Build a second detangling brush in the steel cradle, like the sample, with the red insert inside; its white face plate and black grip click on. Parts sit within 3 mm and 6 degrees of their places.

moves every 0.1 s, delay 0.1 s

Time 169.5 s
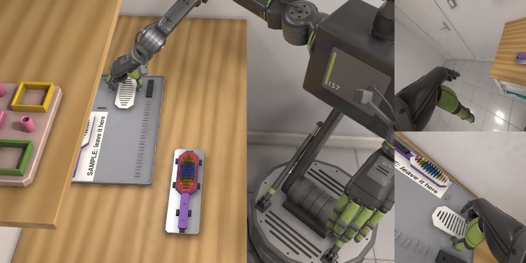C552 R439766499500600500400500504044t515507620i515587621m506544574r490540566l479539559e514696553 L570684348501600500570499572096t515512623i521394624m504394625r487393622l472396602e653670345

R502505500
R502503500t499500500
Rt500499500
hold
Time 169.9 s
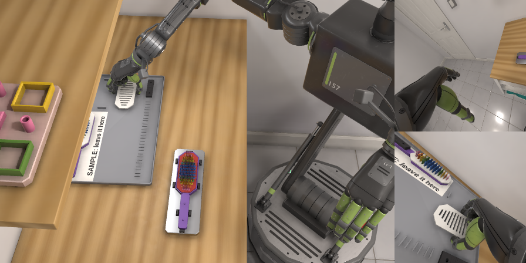C552 R439769499500600500400500504043t514508620i515587621m506544574r490540566l479539559e513696553 L571684348501600500570499572096t515512623i521394624m504394625r487393622l472396602e653670345

Rt501501498i500496494
Rt501504492i500496492
Ri500496492
Rt501504492i500496492
Rt500501503i500497502
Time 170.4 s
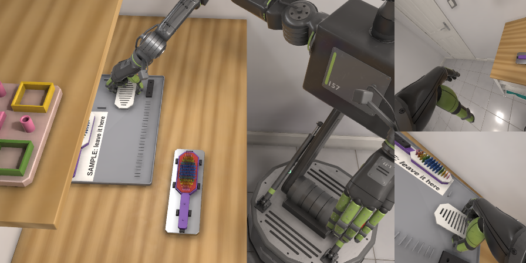C552 R439770499500600500400500504038t515510614i515583614m506544574r490540566l479539559e513696553 L570684348501600500570499572096t515512623i521394624m504394625r487393622l472396602e653670345

Rt500504504i500495503m500500498r500501498l500500498
Rt500508504i501492503m500500497r500500497
Rm500500497r500500497l501500497
Rt500509498i501492497m500500497r500500497
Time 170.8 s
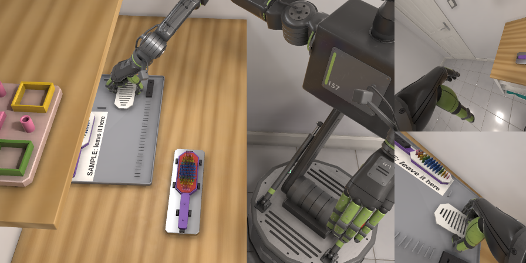C552 R439769499500600500400500504037t515511616i515581615m506544572r490541564l479539558e513696553 L570684348501600500570499572096t515512623i521394624m504394625r487393622l472396602e653670345

Rm500500497r500500497l501501498
Ri501492498m500500497r500500497l500500498
R501497500t501508499i501493499m500500497r500500497l500500498
R501489500
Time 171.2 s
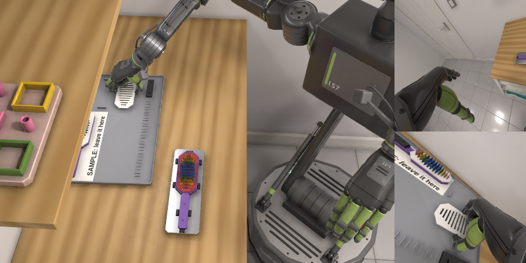C552 R439770499500600500400500504037t514511615i515581614m506544568r490540561l479540555e513696553 L570684348501600500570499572096t515512623i521394624m504394625r487393622l472396602e653670345

R501478499m500500497r500501497l500501498
R504466495
R509460488m500500497l500501498
R517468471
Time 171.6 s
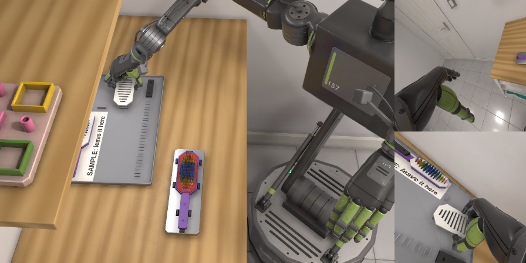C552 R439761498500600500400500504037t515511615i515581614m506544565r490541558l479540553e515695554 L570684348501600500570499572096t515512623i521394624m504394625r487393622l472396602e653670345

R525482456m500501498r499501499l500501499
R529493448
R530498446
R530499446t500508499r500502499
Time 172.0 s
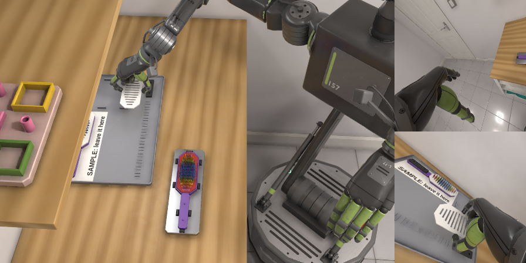C552 R449752482499600500400499504037t515511615i515581614m506545563r490542557l478542551e510696549 L570684348501600500570499572096t515512623i521394624m504394625r487393622l472396602e653670345

R530499446
R531499447e475508460
R531499447500501499500e476505456
R531498447e478506450
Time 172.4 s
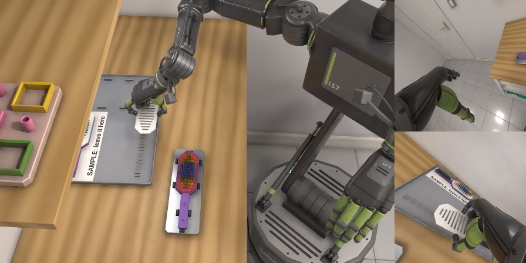C552 R463752458499600500400499504037t514511615i515581614m506545562r490543556l478542551e500701534 L570684347501600500570499572096t515512623i521394624m504394625r487393622l472396602e653669345

R531499447e481507446
R530499447
R529500450
R525504457
